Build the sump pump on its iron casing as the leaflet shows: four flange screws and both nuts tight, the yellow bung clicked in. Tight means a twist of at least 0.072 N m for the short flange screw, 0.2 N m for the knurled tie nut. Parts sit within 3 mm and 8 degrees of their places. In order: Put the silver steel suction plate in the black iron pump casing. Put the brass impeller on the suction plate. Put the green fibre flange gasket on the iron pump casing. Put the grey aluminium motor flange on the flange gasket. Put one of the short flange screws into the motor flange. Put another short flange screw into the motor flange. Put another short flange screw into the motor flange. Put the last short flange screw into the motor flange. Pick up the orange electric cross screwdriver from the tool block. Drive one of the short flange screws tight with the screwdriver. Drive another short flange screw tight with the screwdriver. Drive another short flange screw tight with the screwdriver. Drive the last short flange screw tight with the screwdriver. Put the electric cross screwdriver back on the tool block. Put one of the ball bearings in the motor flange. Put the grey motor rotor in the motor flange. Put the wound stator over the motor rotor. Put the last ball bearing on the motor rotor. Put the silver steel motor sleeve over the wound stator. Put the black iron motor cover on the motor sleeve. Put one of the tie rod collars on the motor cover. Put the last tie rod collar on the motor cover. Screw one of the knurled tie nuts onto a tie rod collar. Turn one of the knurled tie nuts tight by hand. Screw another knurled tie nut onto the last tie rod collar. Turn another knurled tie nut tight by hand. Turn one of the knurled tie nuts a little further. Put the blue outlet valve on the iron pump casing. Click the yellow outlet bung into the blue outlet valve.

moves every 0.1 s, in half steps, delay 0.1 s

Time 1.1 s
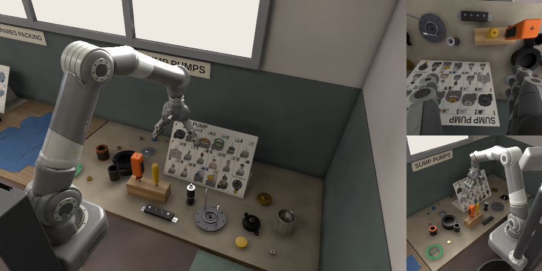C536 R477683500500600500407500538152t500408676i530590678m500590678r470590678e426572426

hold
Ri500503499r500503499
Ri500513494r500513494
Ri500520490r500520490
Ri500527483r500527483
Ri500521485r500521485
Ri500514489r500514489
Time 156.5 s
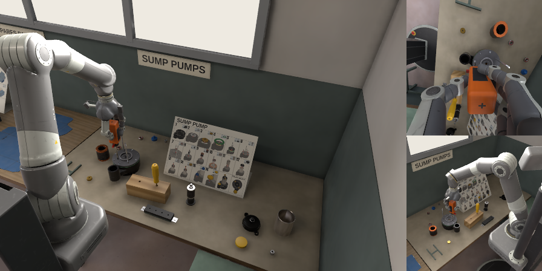C536 R404688511500600503517497598035t500478675i530515677m500537678r470515677e388567426

R500508500
R500508500498500498500
R500508500
R500508500
R500506498
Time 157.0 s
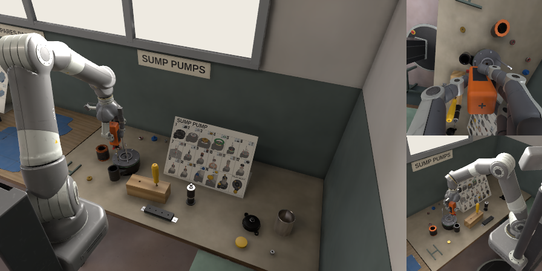C536 R404691511501600502517498598035t500478675i530515677m500537678r470515677e387568428

R500506498
R500508500
R500508500
R500506500
R500504498
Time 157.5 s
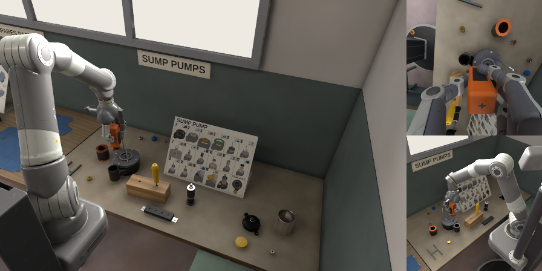C536 R404694511501600502517497598035t500478675i530515677m500537678r470515677e387569429

R500498500
R500498500
hold
hold
hold
hold
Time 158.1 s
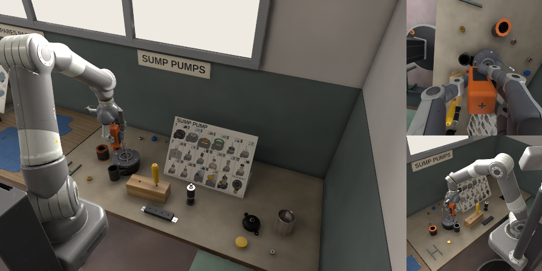C536 R404694511501600502517497598035t500478675i530515677m500537678r470515677e387569429

hold
R500502500
R500508500
R500512498
R500512498
R500514498
hold
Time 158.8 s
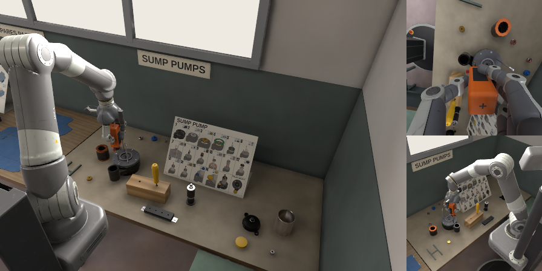C536 R404694511501600503517497598035t500479675i530515677m500537678r470515677e387569429

Rt500522491m500461487r500501500
hold
hold
hold
R498514498t500523490i500499500m500460486r500499500
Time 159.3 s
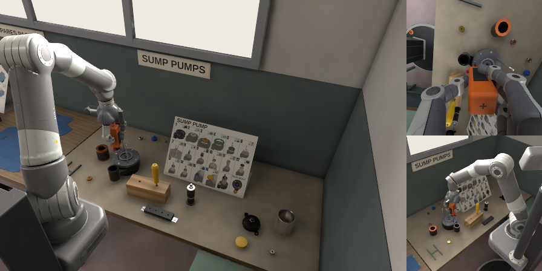C536 R404694511501600503517497598035t500479675i530516677m500537678r470516677e387569429

hold
hold
R500514498
hold
hold
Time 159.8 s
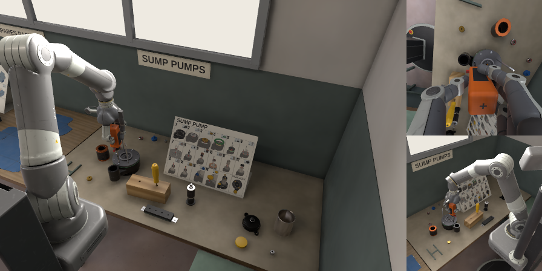C536 R404694511501600503517497598035t500479675i530515677m500537678r470515677e387569430

hold
hold
hold
hold
R500514498t500522490i500500501m500461486r500501500
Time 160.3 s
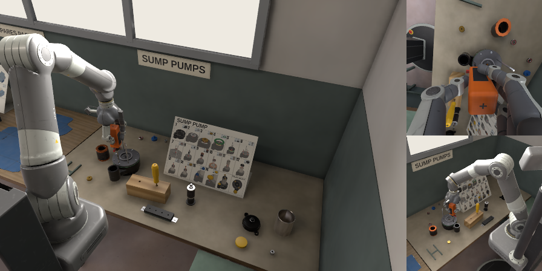C536 R404695511501600503517497598035t500479675i530515677m500537678r470515677e387569430

hold
hold
hold
hold
hold
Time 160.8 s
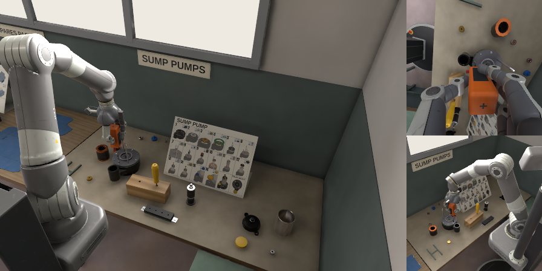C536 R404695511501600503517497598035t500479674i530516678m500537678r470516677e387569430

hold
hold
R500512498
R500514498
hold
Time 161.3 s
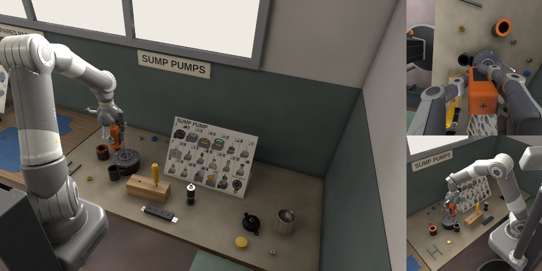C536 R404695511501600503517497598035t500479674i530515678m500537678r470516677e387569430

hold
Rt500522491i500499499
hold
hold
hold
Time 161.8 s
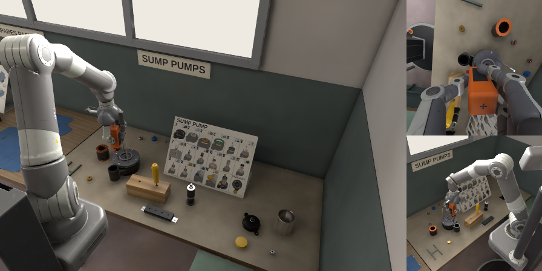C536 R404695511501600503516497599035t500479674i530515677m500537678r470516677e387569430

Rt500523490m500460486r500499500
R498514500r500498500
Rt500524490m500459485
R498512500
hold
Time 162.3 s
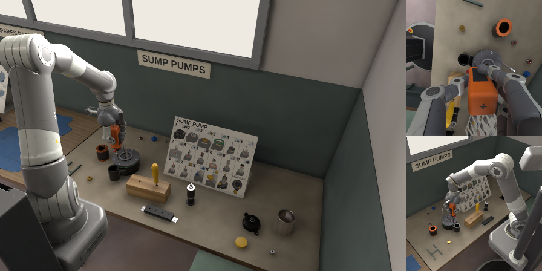C536 R404695511501600503516496599035t500479674i530515677m500537678r470515677e387569430

hold
R498508500t500523490m500460486r500499500
R498504498
R500502498500500500500
R500502498500496500500
R500498498t500522491m500461486r500501500
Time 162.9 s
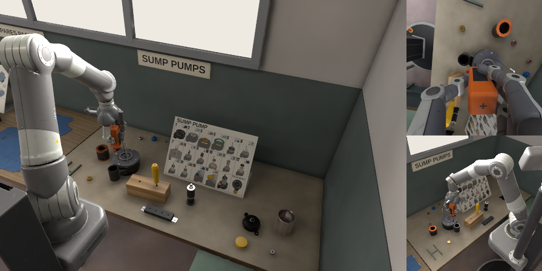C536 R404695511501600503514496599035t500479675i530515677m500537678r470515677e387569430

R500494500
R500488500
R500484500500500500500i500501500m500462487
hold
Rt500521491
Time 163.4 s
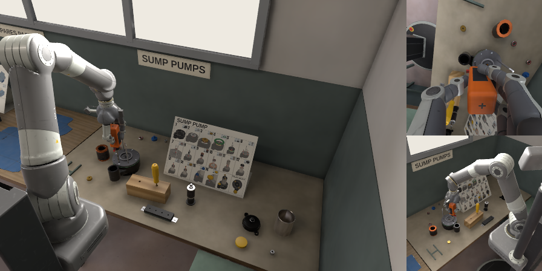C536 R404693511501600503514497599035t500479675i530515677m500537678r470515677e388568429

Rr500502500
Rm500463487
R500494498m500463488
R500478498
R503462496
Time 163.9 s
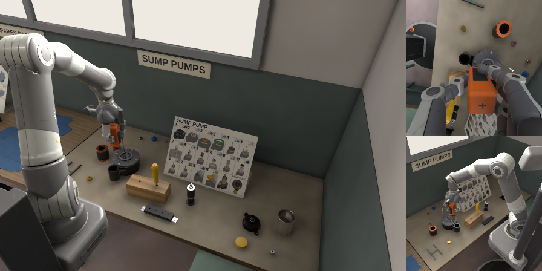C536 R404691511501600503514497599035t500479675i530515677m500537678r470516677e388568427

R512450482500504500500
R525452466500508500500
R543472445500512500500
R563498431500516500500
R573518429500516500500
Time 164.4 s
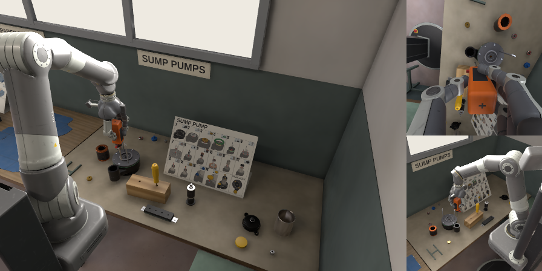C536 R414683499501600503522496597035t500479675i530515677m500537678r470516677e393563415

R576528434498514500500
R570528443498510500500
R560522455500506500500
R546516464
R531514476
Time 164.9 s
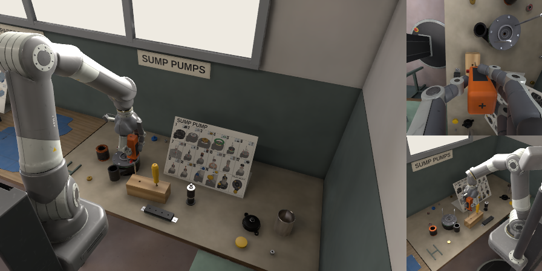C536 R432690485501600503531497595035t500479675i530515677m500537678r470516677e398562411

R514516489
R505516495
R500508498
R500500500
hold
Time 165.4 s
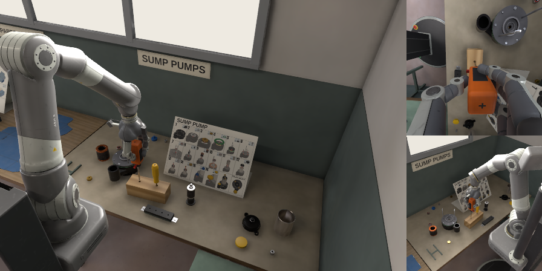C536 R434694483501600503530497595035t500479675i530515677m500537678r470516677e398562413

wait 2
R500500500
R500502500
R498506498500500498500
R498506498
R498506498
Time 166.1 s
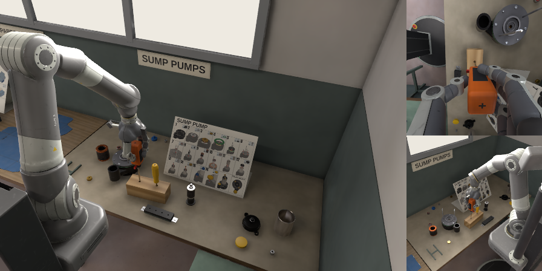C536 R433695483502600503530497595035t500479675i530515677m500537678r470516677e398562413

R500508500
R500508500
R500506500
R500506498
hold
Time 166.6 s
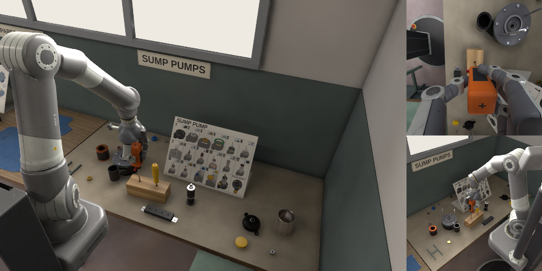C536 R433697483502600503530497595035t500479675i530515677m500537678r470516677e398563415

hold
hold
R500512500
R500528500
R500536500
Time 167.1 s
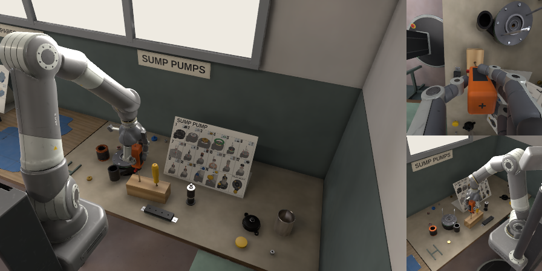C536 R433701483502600503530497595035t500479675i530515677m500537678r470516677e398564418

R500536500500498500500
R500536498e495512534
R500534500e496512532
R500524500e500510522
R500514498
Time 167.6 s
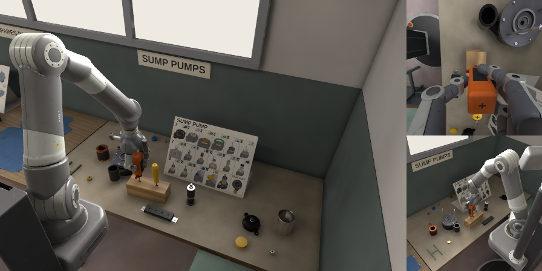C536 R433711483502600502529497596035t500479675i530515677m500537678r470516677e397567427

R500506498
hold
hold
R500502500500500502500t500516493m500474493r500501500
Rt500506498m500490498
Rt500499500m500501500
